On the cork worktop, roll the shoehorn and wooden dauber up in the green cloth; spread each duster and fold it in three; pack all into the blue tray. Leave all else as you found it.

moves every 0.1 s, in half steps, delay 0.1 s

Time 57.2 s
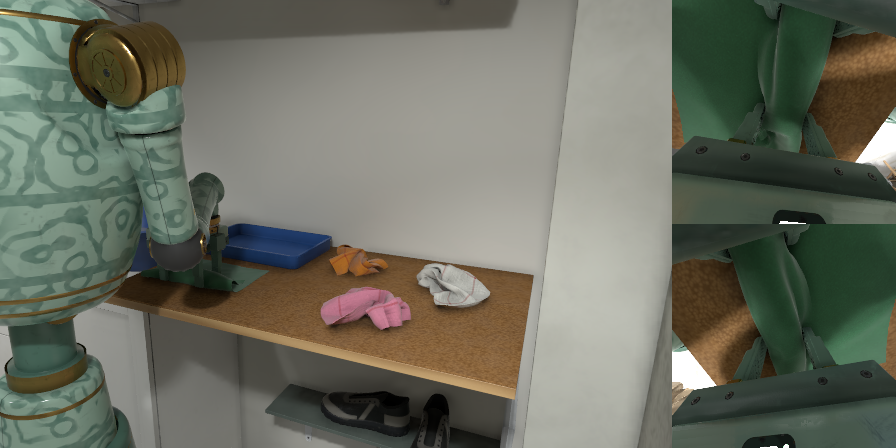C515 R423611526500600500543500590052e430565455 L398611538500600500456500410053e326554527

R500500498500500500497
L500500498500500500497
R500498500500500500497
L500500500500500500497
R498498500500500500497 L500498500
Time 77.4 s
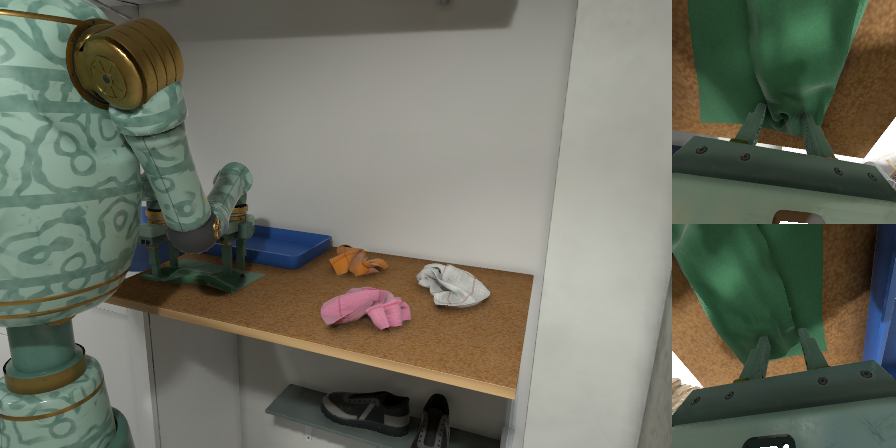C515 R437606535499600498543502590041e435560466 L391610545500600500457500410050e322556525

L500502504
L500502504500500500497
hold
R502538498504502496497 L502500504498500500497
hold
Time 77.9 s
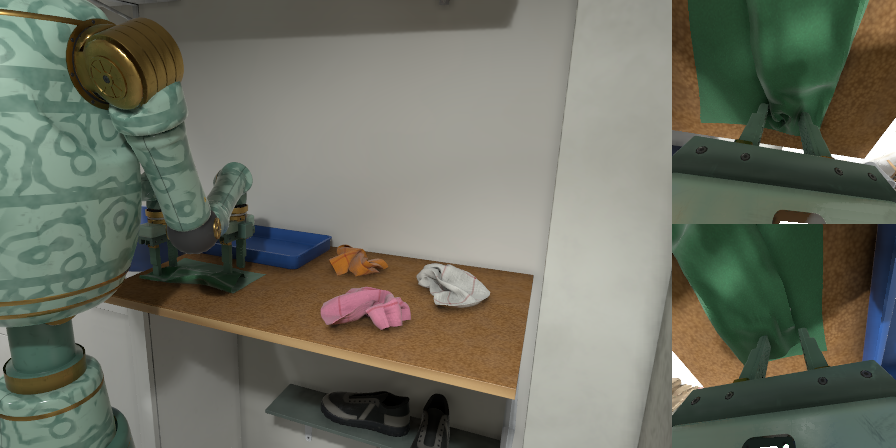C515 R437606535499600498543502590041e435560466 L391610545500600501457501410044e322556525

R502538500506500495497 L503502506500500500497
L503502506
R502538500506500497497 L502502504500500500497
hold
R504538500504502496497 L500502504498500500497
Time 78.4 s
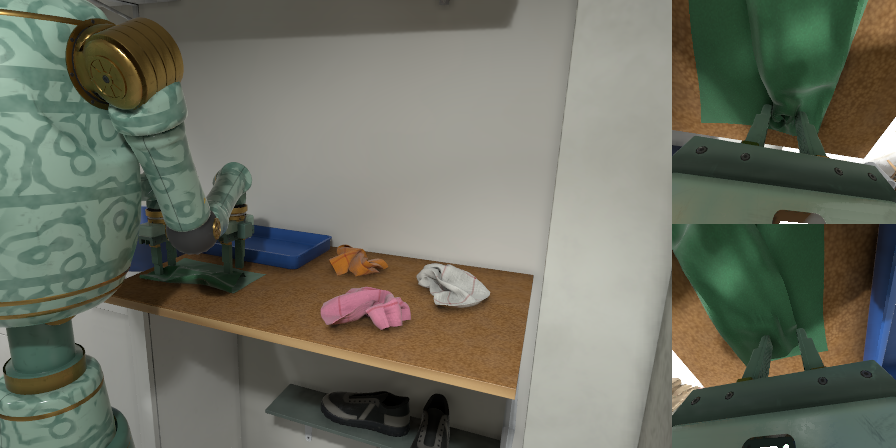C515 R437606535498600498543502590035e435560465 L391610545500600501457501410035e322556525

hold
R504538502504500496497 L503502506500500500497
hold
R504538502506500495497 L502502504500500500497
L502502504
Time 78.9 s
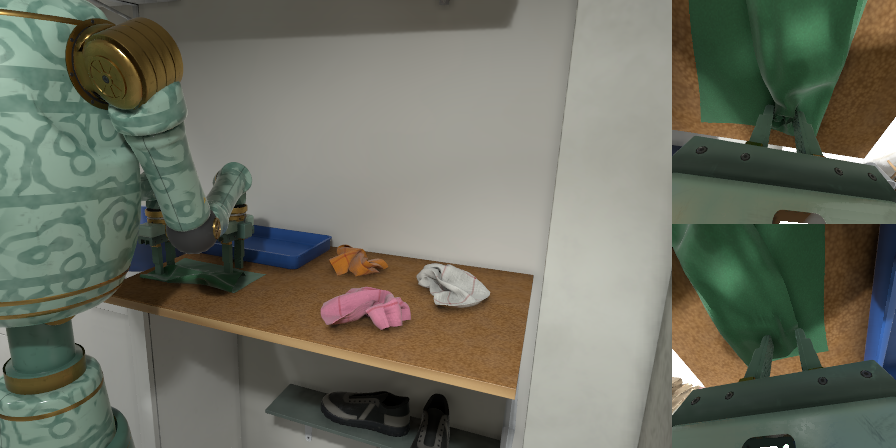C515 R437606535498600498543503590032e435560466 L391610545501600501457501410029e321556525

R506538499504502496497 L503502506498500502497
hold
R506538499504500496497 L502502504500500500497
L502502504
R508538495504500496497 L502502504500500500497
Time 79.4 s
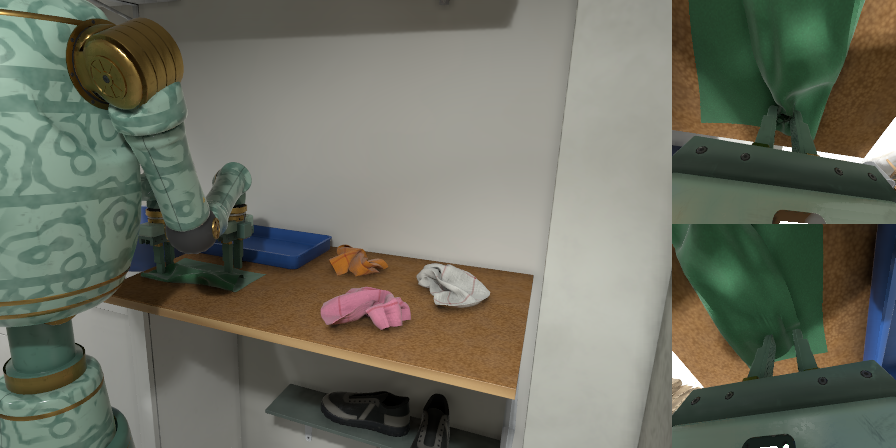C515 R436606536498600499543502590026e434560466 L390610545500600500457500410020e322556525

hold
R509538491502500496497 L504500502498500500497
hold
R509536491502500496497 L502502502500500500497
hold
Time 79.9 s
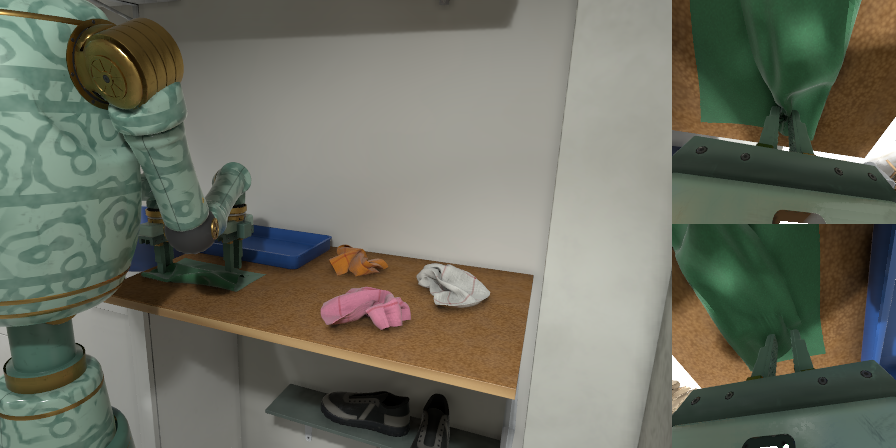C515 R436606536498600500543501590020e434560466 L391610545500600500457500410014e322556525

R509538491502500496497 L502500502500500502497
hold
R509538493500500496497 L504502504500500500497
hold
R509538493500500498497
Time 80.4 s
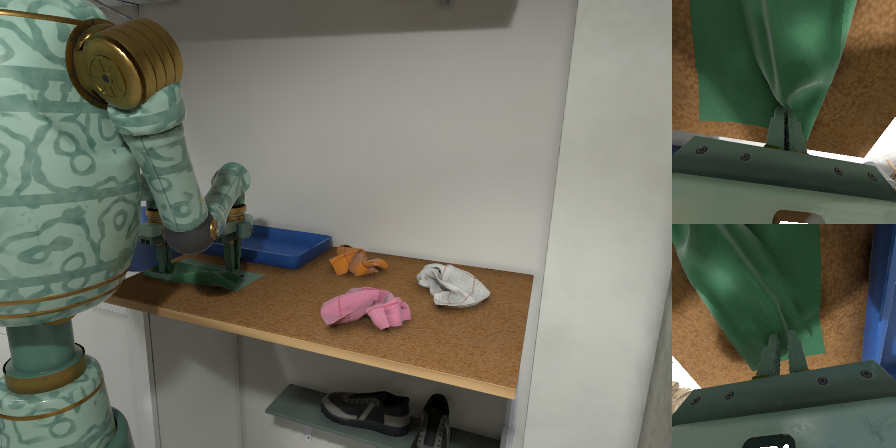C515 R436606536499600500544500590012e433560465 L390610545500600500457501410003e322556525

hold
R512538495502500496497
L502502504498500500507
R503502506500500500507 L502502504500500500500
hold
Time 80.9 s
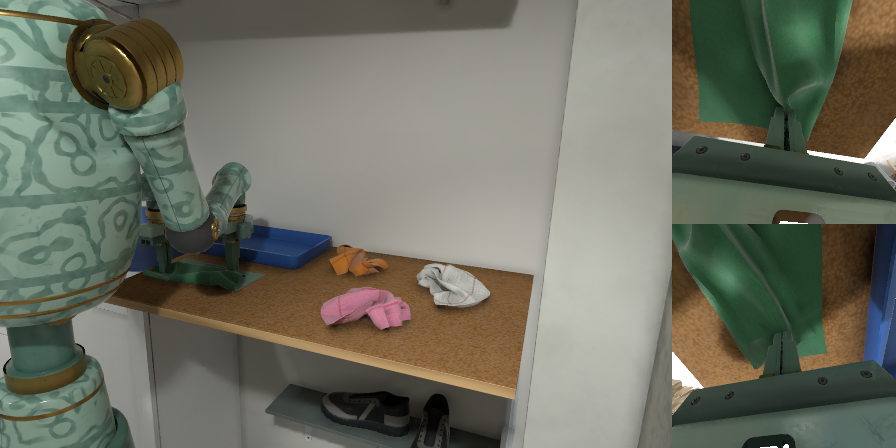C515 R436606536498600499544502590000e434560466 L391610545500600500457500410003e321556525

R500504498502500500500
hold
hold
hold
hold
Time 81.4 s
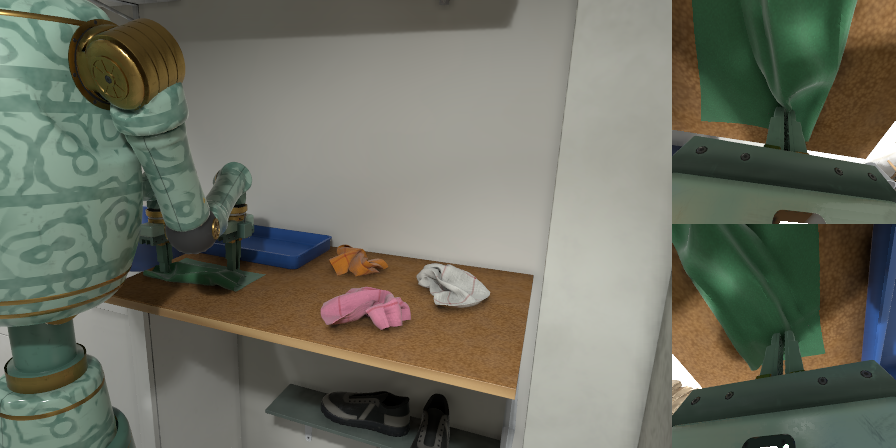C515 R437606536498600499544502590005e434560466 L391610545500600501457501410003e321556525

hold
hold
hold
hold
hold
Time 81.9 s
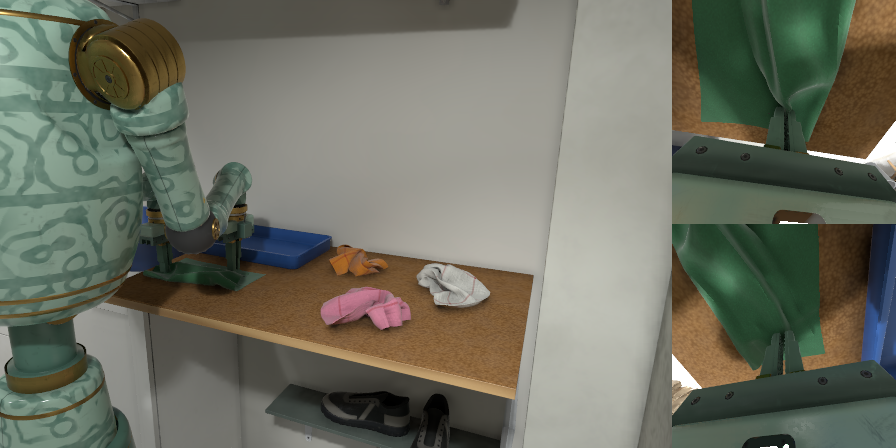C515 R437606536498600499544502590005e434560465 L391610545500600501457501410003e321556525

hold
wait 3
R500500498
R502496500500500498500
R504490502
R506488503502500498500
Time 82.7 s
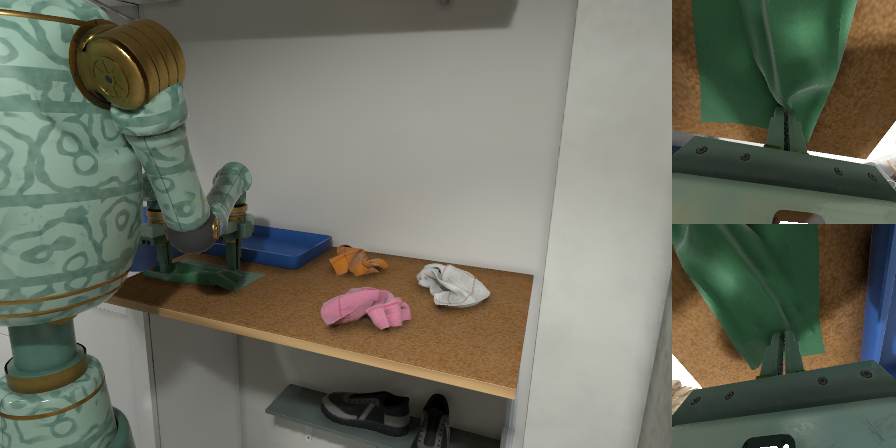C515 R437606536499600499544501590005e434560466 L391610545500600501457501410003e321556525

R508490505502498498500
R517494509502498498500
R523500512
R521504512
R517506509
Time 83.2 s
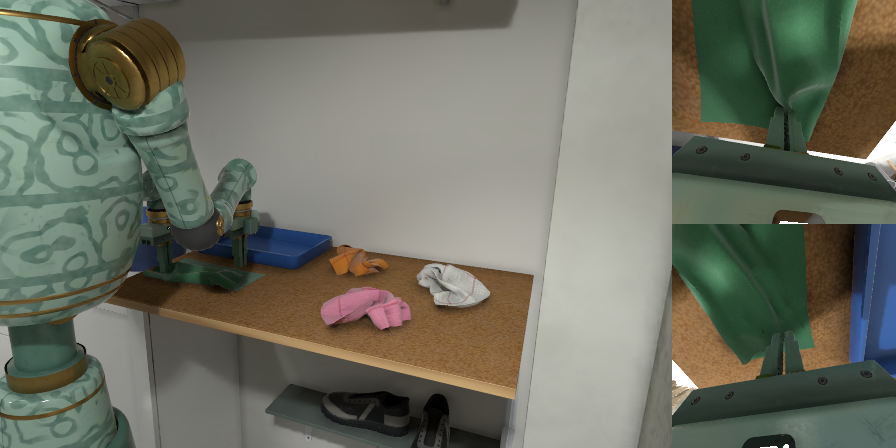C515 R441604539500600500543500590005e435559467 L391610545500600501457501410003e321556525

R510512505
R504516502
R502516500
R502514500
R500510500
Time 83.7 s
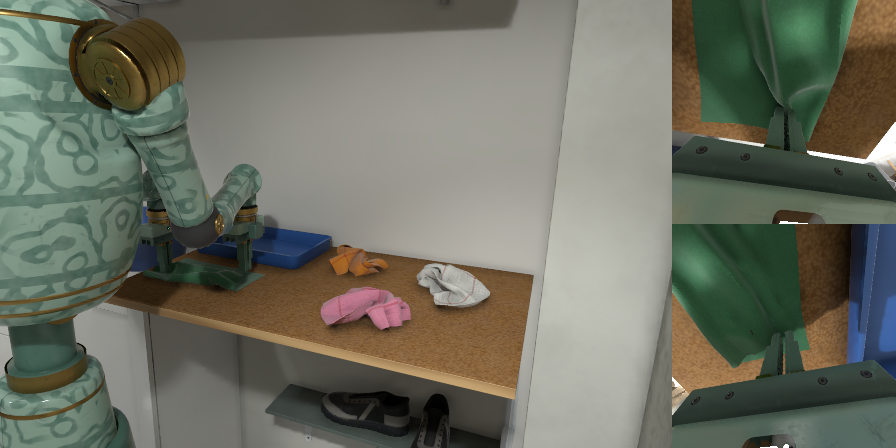C515 R443608540500600500543500590005e435558468 L391610545500600501457501410003e321556525

hold
hold
hold
R498498502500502500523
R498498504
R496498504
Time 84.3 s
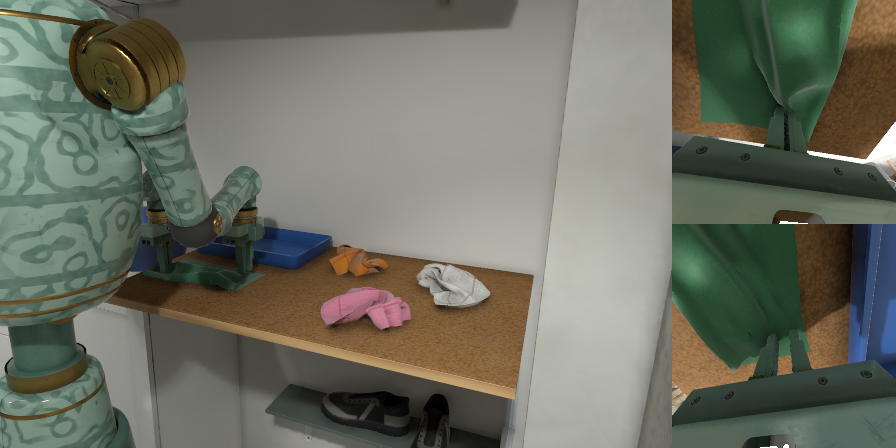C515 R443609540500600500544500590028e434558469 L391610545500600501457501410003e321556525

R496498504
R496500504
R498502502
R498506500
R498508500
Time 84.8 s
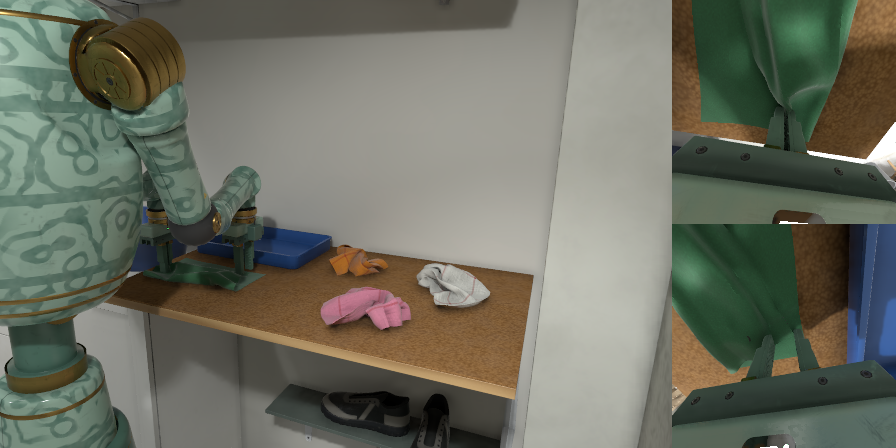C515 R442609541500600500544500590028e433558470 L391610545500600501457501410003e321556525

R498508500
R500506500
R500504498
hold
hold
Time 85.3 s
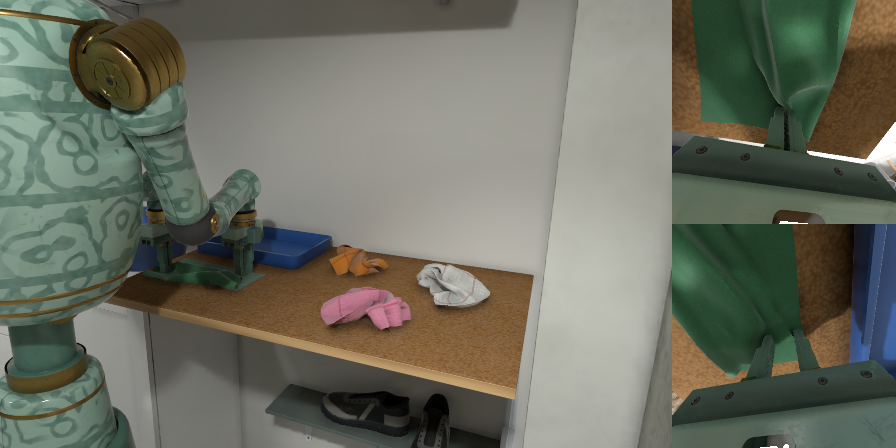C515 R442611541500600500544500590028e433558470 L391610545500600501457501410003e321556525

hold
R500500500500500500497
hold
R500498500500500500497
hold
R500500500500500498497
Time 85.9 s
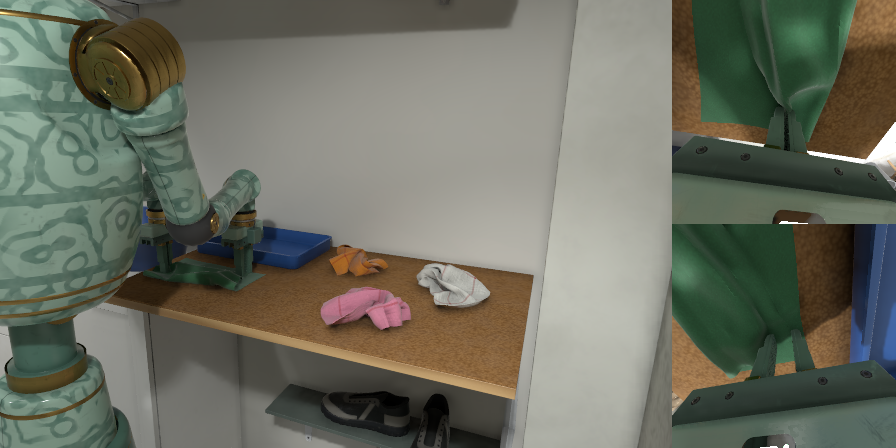C515 R442611541500600500544500590022e432558470 L391610545500600501457501410003e321556525

hold
R500500500500500500497
hold
R500498498500500500497
hold
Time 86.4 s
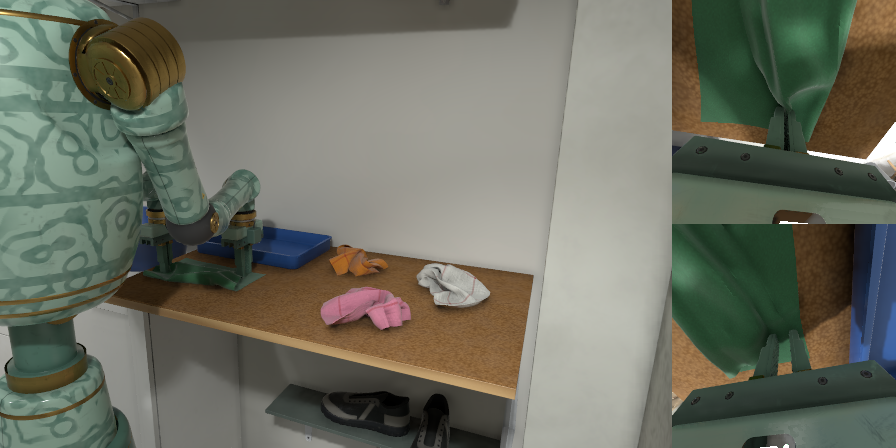C515 R442611542500600500544500590016e432558470 L391610545500600501457501410003e321556525

R500500498500500500497
R500500500e508500499
R500500500500500500497
hold
R498498500500500500497
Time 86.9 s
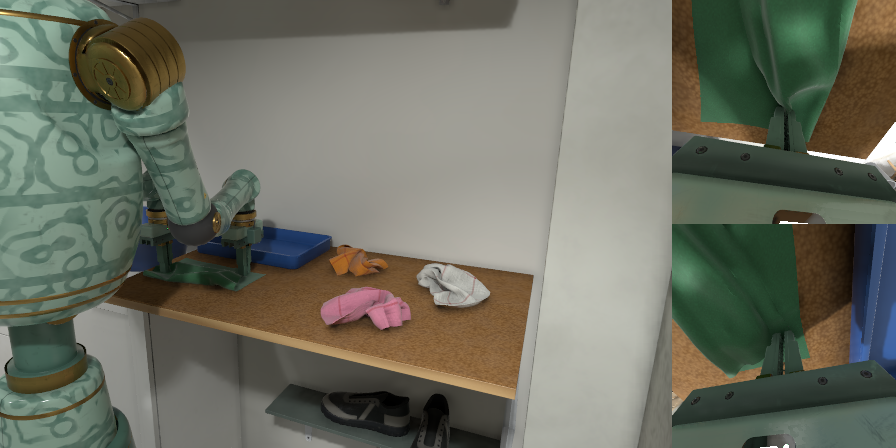C515 R442611541501600500544500590005e433558470 L391610545500600501457501410003e321556525

hold
hold
hold
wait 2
R500490498500500500540 L500490498
R500480496 L501480494
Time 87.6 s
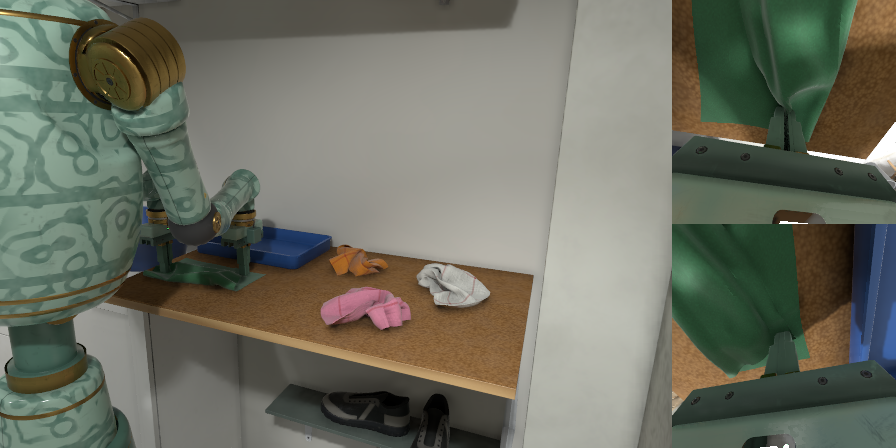C515 R442611541501600500544500590000e433558470 L391610545500600501457501410003e321556525

R502472496 L501474492498500500500
R502470496 L499472492
R502470496 L499472492
R501472494 L499472488
R501476490 L496472480
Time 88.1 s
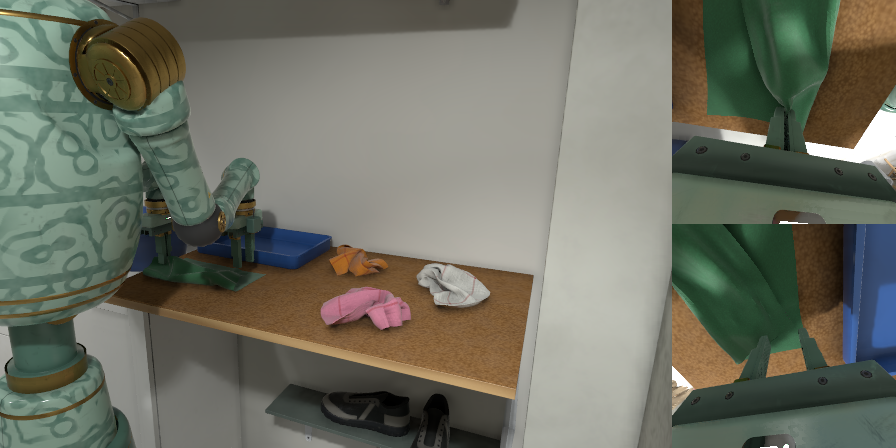C515 R442603541501600500544500590040e436558469 L391603543501600500457500410003e321555526

R499478486 L494472474
R496480480 L491474469
R494482478 L491476465
R494484478 L489482463
R494486478 L487488465
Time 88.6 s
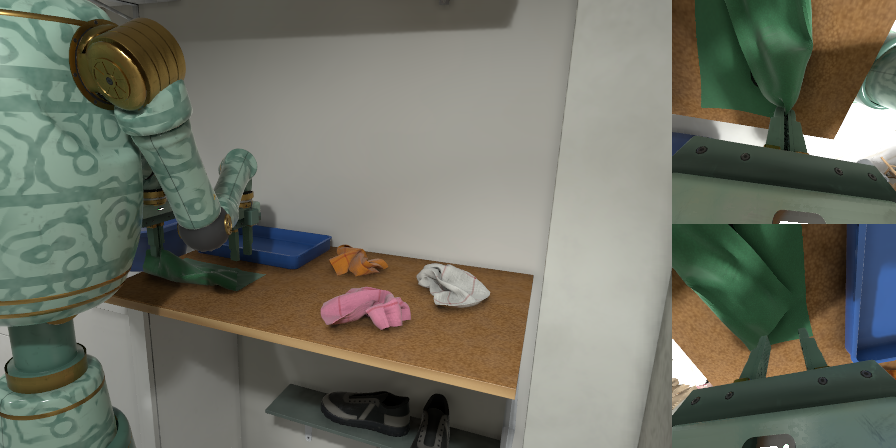C515 R442598536501600500544499590040e439559466 L389596535501600500457500410003e319554527

R494490478 L485496467e489506491
R492492481 L485504469e489508487
R490492481 L483510471e485508485
R492492481 L481512471e483508483
R492494481e517504486 L481514471
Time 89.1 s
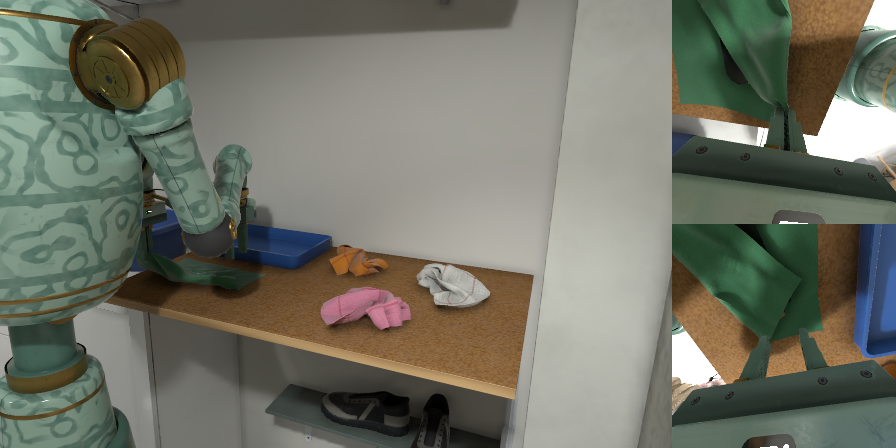C515 R440595531501600500544499590040e442561462 L385597527500600500457500410003e315556525

R492496483 L484514473
R495496486 L486512479
R497496490 L489510485
R497498494 L493506491
L498500496500500502500
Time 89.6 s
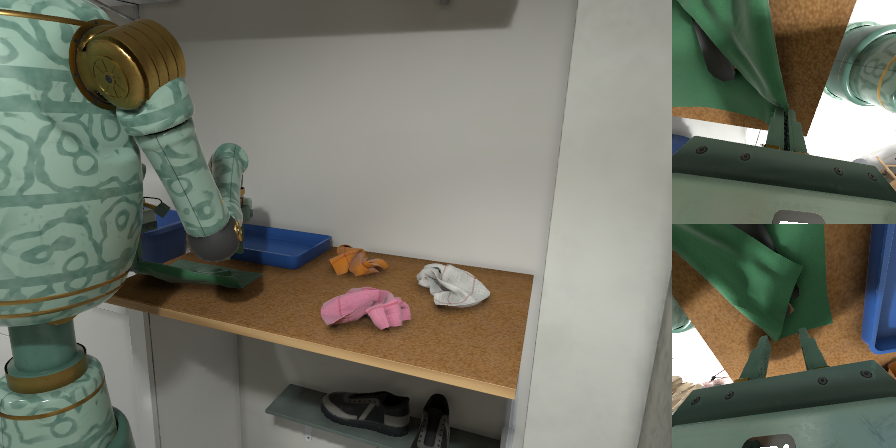C515 R438594527501600500544500590040e445562459 L381600521500600500457500410003e310558521

hold
hold
hold
hold
Re526492502
Re551484504
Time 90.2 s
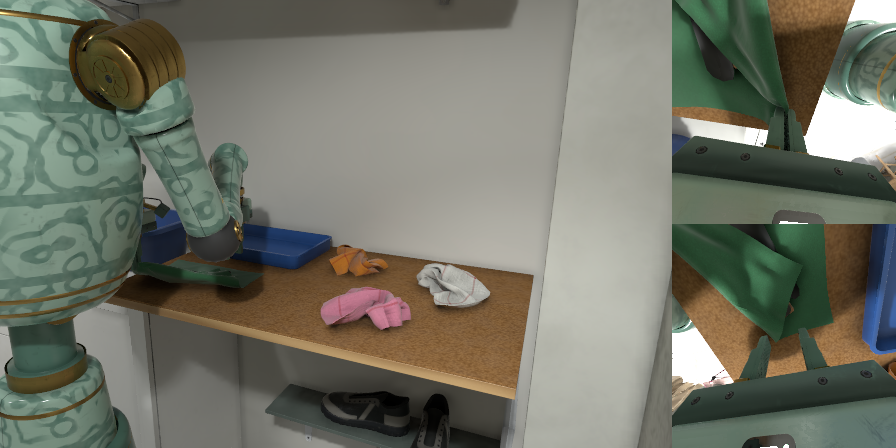C515 R438594527501600500544500590040e445562459 L381600521500600500457500410003e310558521

Re558480503
Re557478505
R500498498e555474507
R500498498500500502497e549472508
R498500500500506502500e527482508
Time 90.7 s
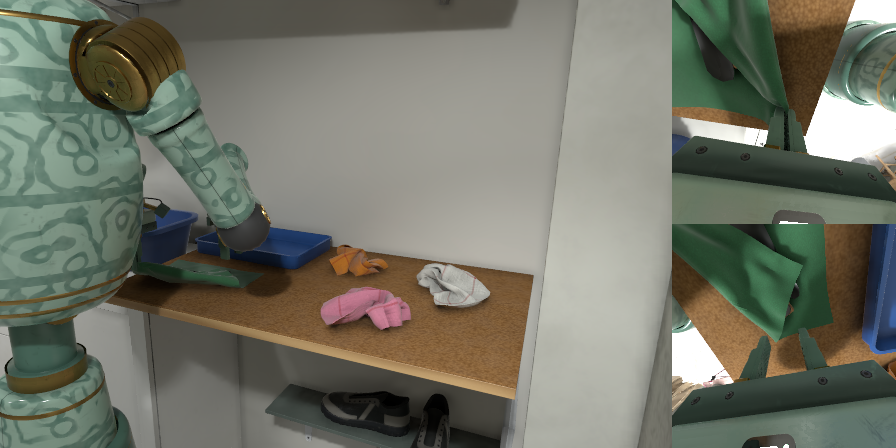C515 R438594527501600500544499590040e459556461 L381600521500600500457500410003e310558521

R492502505500512502497
R489502507500518500500
R487502509500522500497
R485504509500526500500
R485504509500528500497
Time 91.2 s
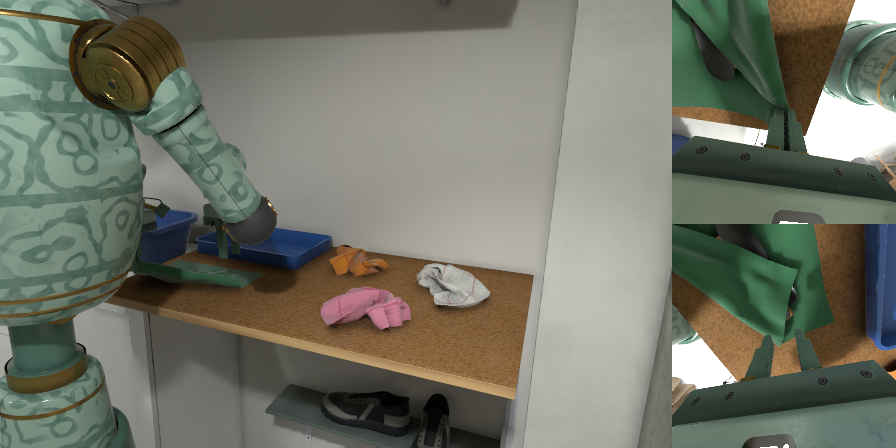C515 R436595529500600500555500584031e460555463 L381600521500600500457500410003e310558521

R483502512500530500500
R483502514500532500500
R483504514500534500500e477504510
R481504512500534500500
R481504512500534500500
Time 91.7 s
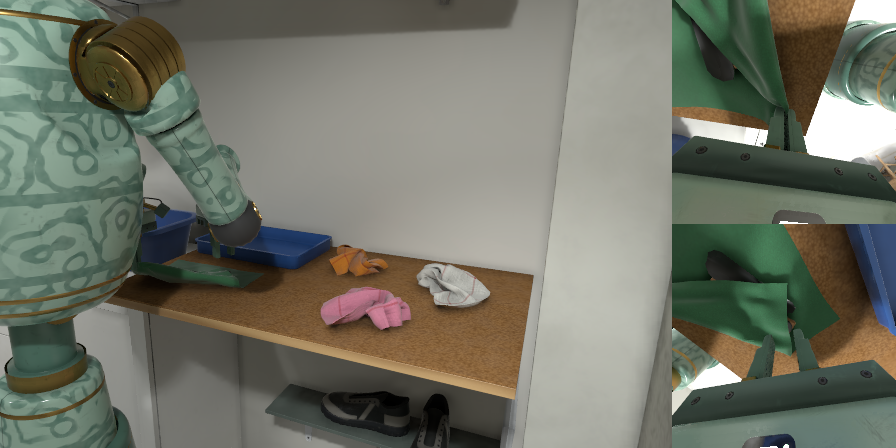C515 R432596532500600500577500564028e453556465 L381600521500600500457500410003e310558521

R481506512500534500500
R481506514500534500500
R483504514500534500500
R485506511500532500500
R485508511502530500500e474502504
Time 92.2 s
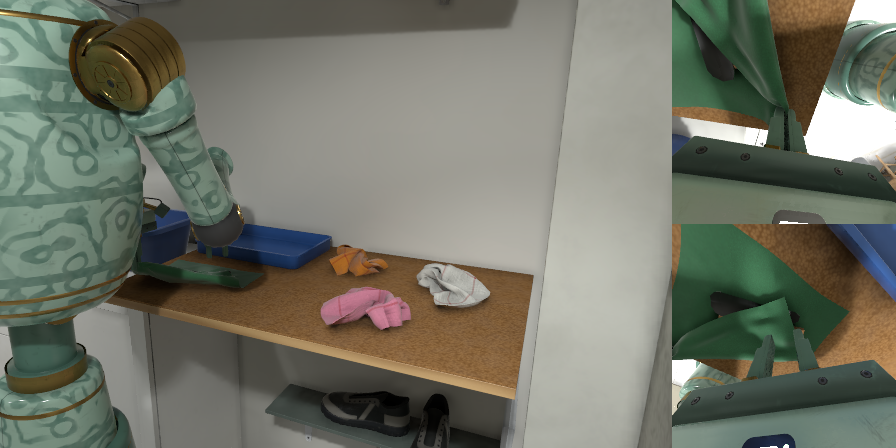C515 R427597536500600499593500536028e444558468 L381600521500600500457500410003e310558521

R487508509502528500500
R487508509500526500500
R491510509500524500500
R491512509500522500500
R492520505500522500500
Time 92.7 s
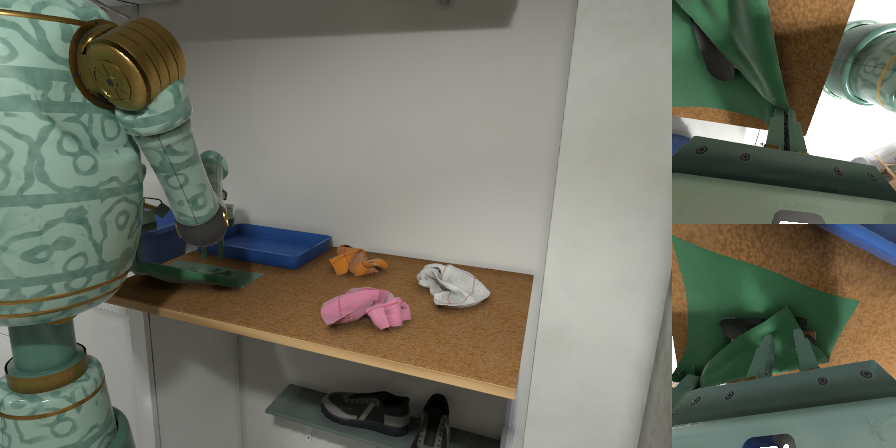C515 R423600539500600500599500511028e436558469 L381600521500600500457500410003e310558521

R492530505500522500500
R494532505502518500500e480502496
R496528502502514500500e492502497
R498516502500508500500
R498506500
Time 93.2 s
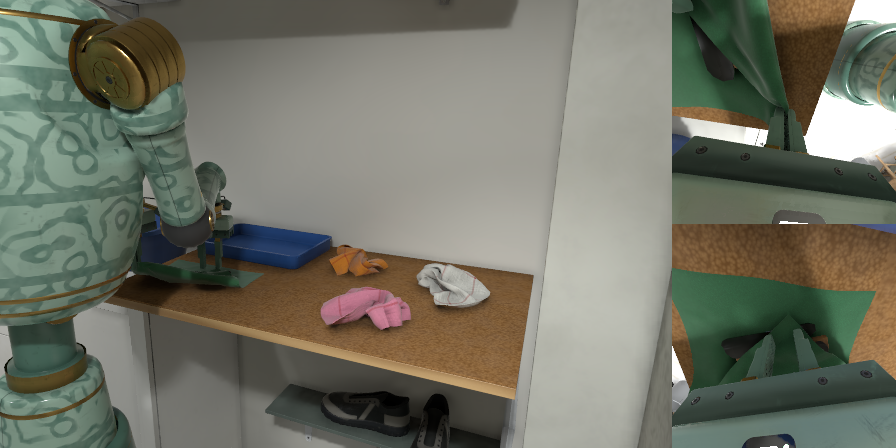C515 R422607540500600500600500493028e430558469 L381600521500600500457500410003e310558521

R500500500
hold
hold
hold
R500504500
R500508500
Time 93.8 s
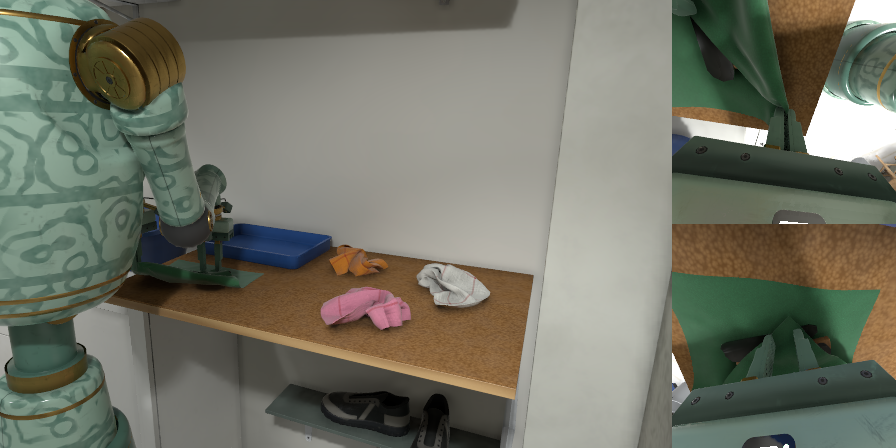C515 R422608540500600500600500492028e430558469 L381600521500600500457500410003e310558521

R498508500502500500500
R498506500
hold
R500504498
L500500500
hold
R500504498500500500497
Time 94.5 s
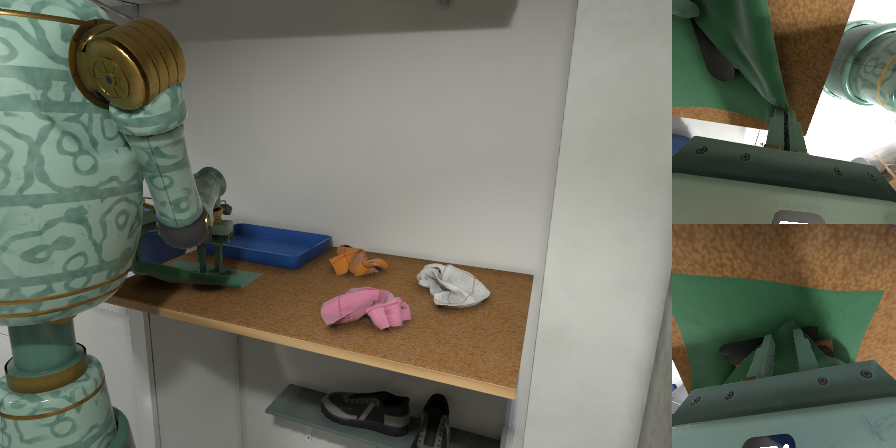C515 R421610540500600501600500492028e429559468 L381600521500600500457500410003e310558521

hold
R500504500500500498497
hold
R500504498500500500497
hold
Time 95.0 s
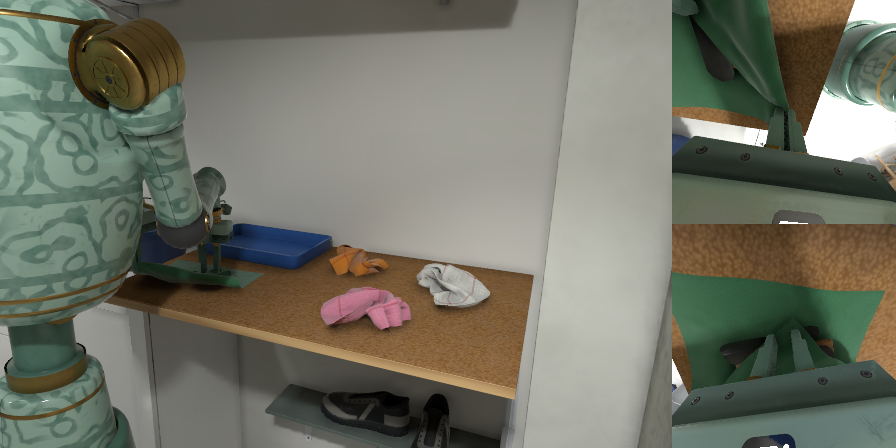C515 R421610540500600501600500492021e429559468 L381600521500600500457500410003e310558521

R502504498500500498497
hold
R502504500500500500497
hold
R502504498498500498497
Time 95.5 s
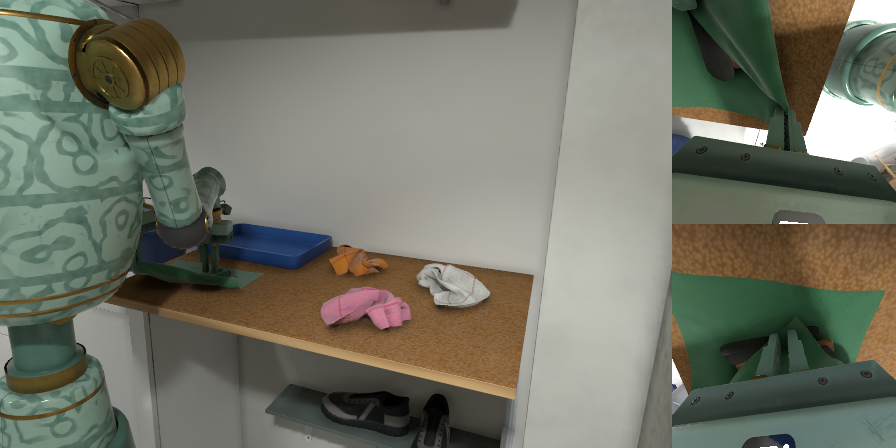C515 R421610540500600501600500492012e429559468 L381600521500600500457500410003e310558521

hold
R500504500500500500497
hold
R502504498500500498497
hold
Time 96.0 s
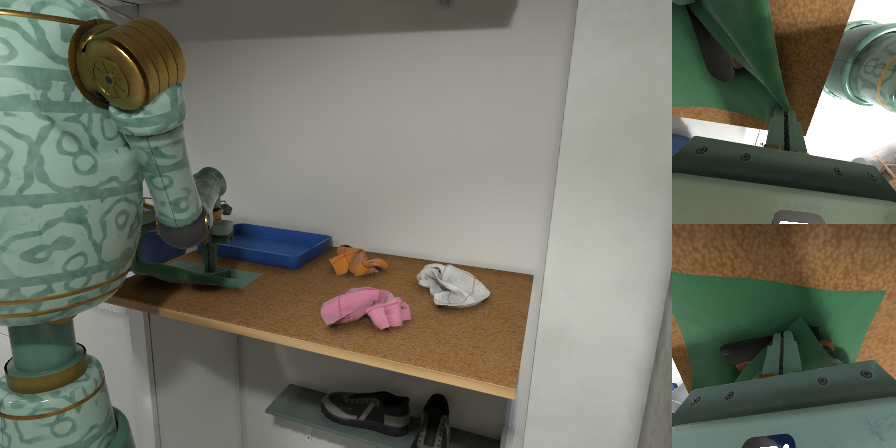C515 R421610540499600500600501492002e429559469 L381600521500600500457500410003e310558521

hold
hold
R502494498500500500536
R500482498
R498474498
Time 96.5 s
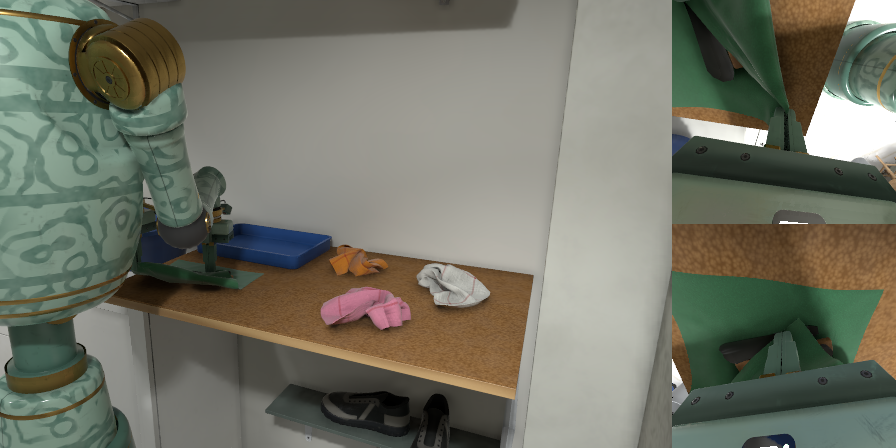C515 R421609540500600500600500492015e429559468 L381600521500600500457500410003e310558521

R500474496
R499480490
R496488482500496500500
R493494468500494500500e502514474
R493496462500494500500e501518468
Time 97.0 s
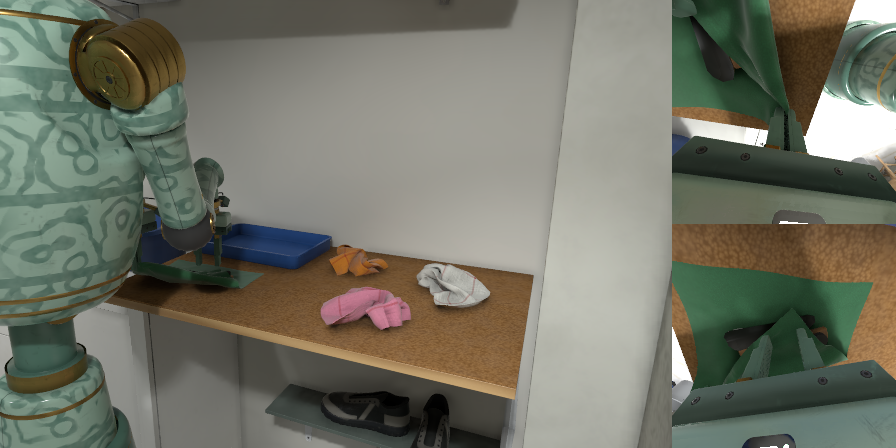C515 R421604537500600500600500494036e431559467 L381600521500600500457500410003e310558521

R496502472500496500500
R499508488
R500514496
R500520496
R500520496
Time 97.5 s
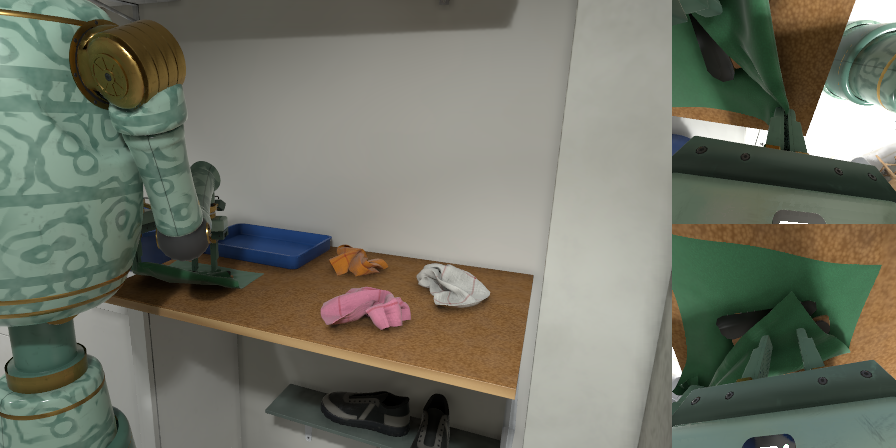C515 R420606532500600500600500496036e431562462 L381600521500600500457500410003e310558521

R500514498
R500508500
hold
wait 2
R500502500
R500504500
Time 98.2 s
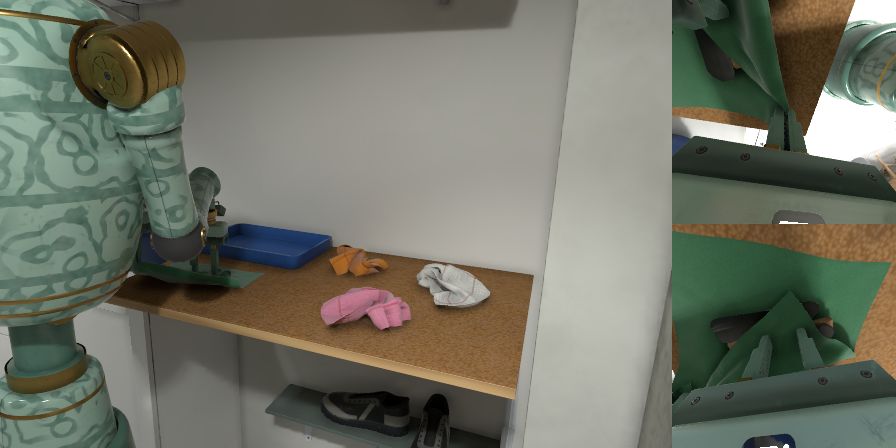C515 R420609532500600500600500496036e429563461 L381600521500600500457500410003e310558521

hold
hold
R500502498500500500497
hold
R500502498500500500497
hold
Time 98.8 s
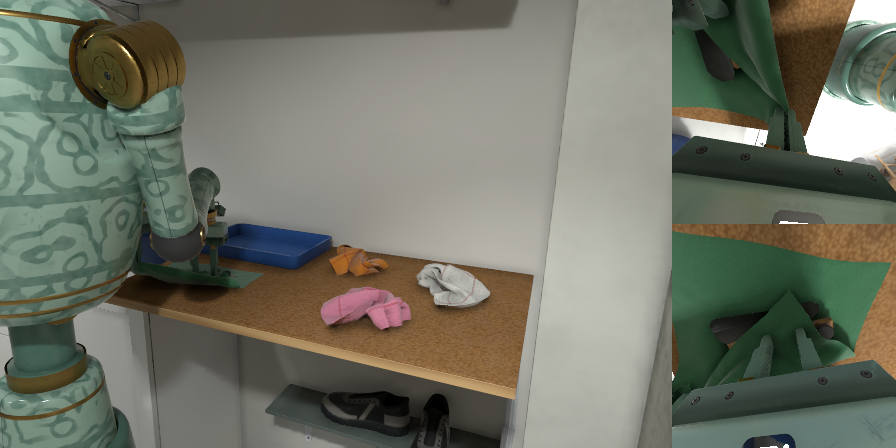C515 R420609532500600501600500496033e429563461 L381600521500600500457500410003e310558521

R500502500500500500497
hold
R500502498500500500497
hold
R500502498500500500497
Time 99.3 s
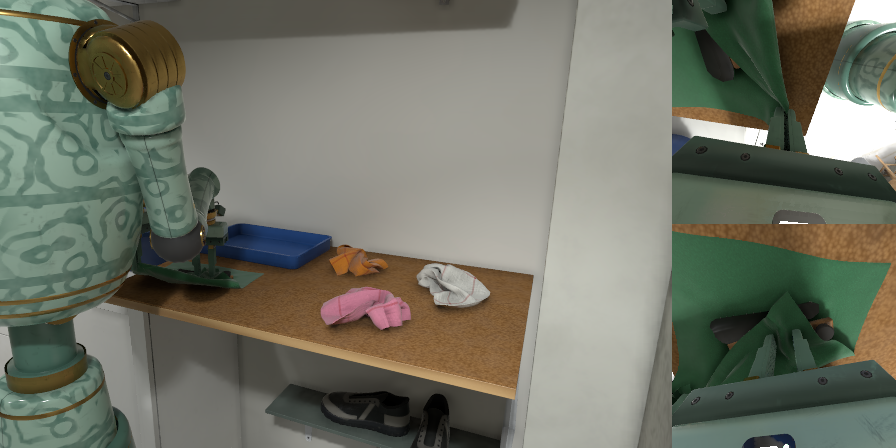C515 R420609532500600501600500496024e428563461 L381600521500600500457500410003e310558521

hold
R500502500498500500497
hold
R500502500500500500497
hold
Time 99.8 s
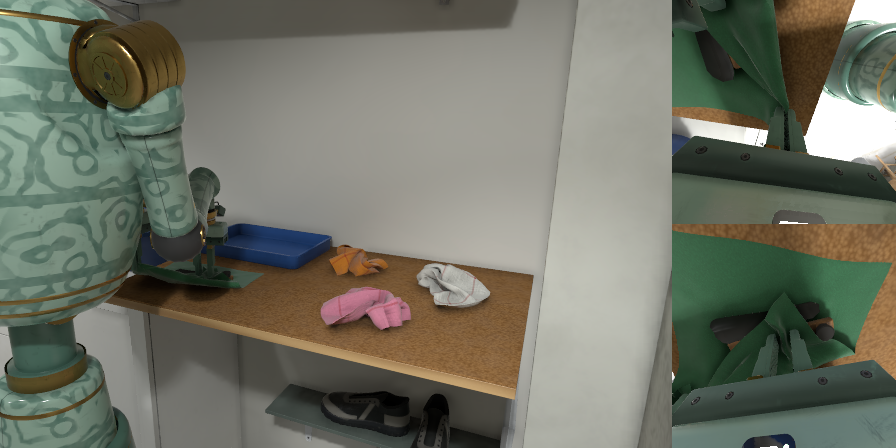C515 R420609532500600500600500496019e429563461 L381600521500600500457500410003e310558521

R500502498500500500497
hold
R500502498500500500497
hold
R502502498500500500497
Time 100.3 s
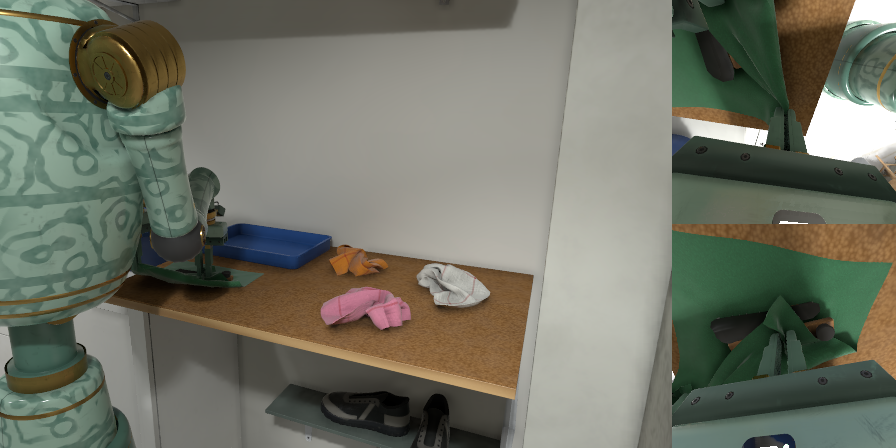C515 R420609532500600500600500496010e428563461 L381600521500600500457500410003e310558521

hold
R502502500500500500497
hold
hold
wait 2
R502502500500500500507
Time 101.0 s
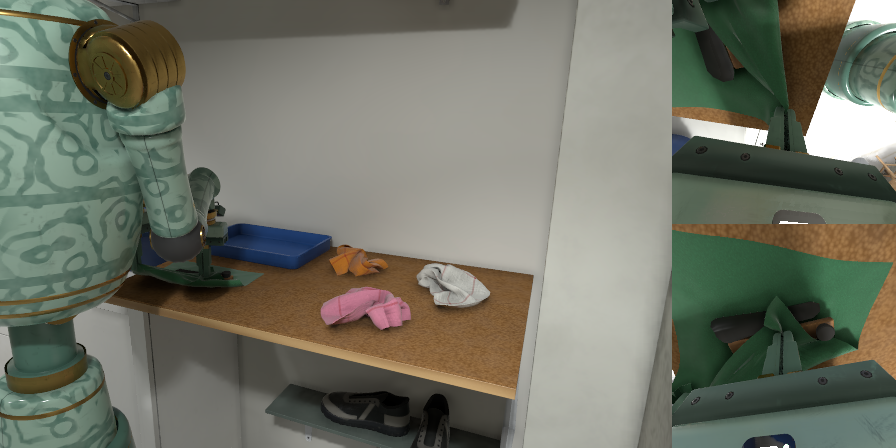C515 R420609532500600500600500496002e428563461 L381600521500600500457500410003e311558521

hold
hold
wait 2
R502492498502500498500
R501480494 L498498500
R501472492502500498500
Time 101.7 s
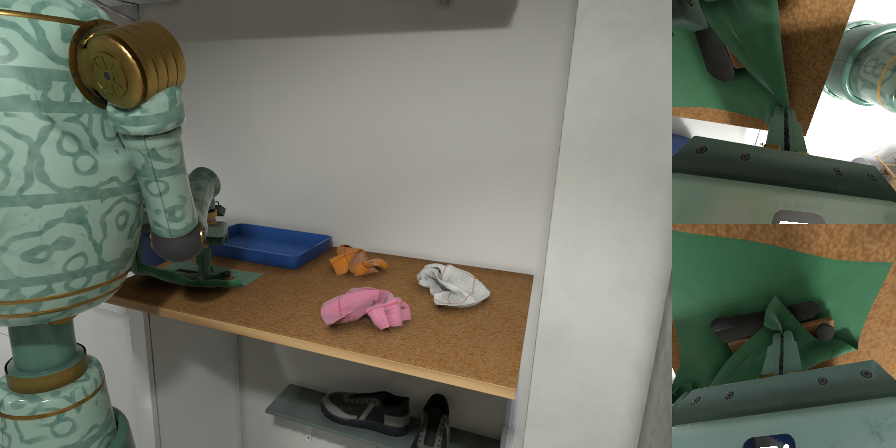C515 R420608532500600501600500496002e429563461 L381600521500600500457500410003e311558521

R499466492504502498500e522500498 L498496500
R499466492 L498496500
R501468490504500500500
R503474490504500498500 L498498500
R501480484504500498500
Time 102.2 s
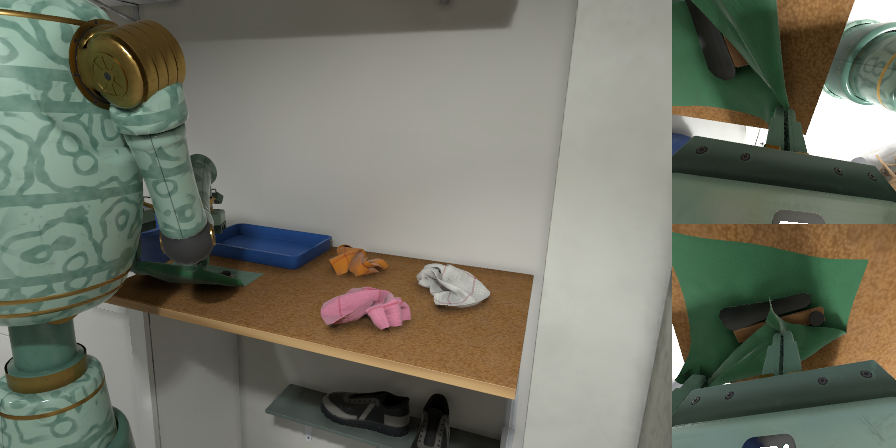C515 R420600530502600504600499495002e434563459 L381600522500600500457500410003e310557521

R500484476504498498500 L496500498
R501488468506496497500
R501490462506494497500 L496500496
R502490458506494495500e527508466 L495500494
R502492456504492496500e529506465 L495502494
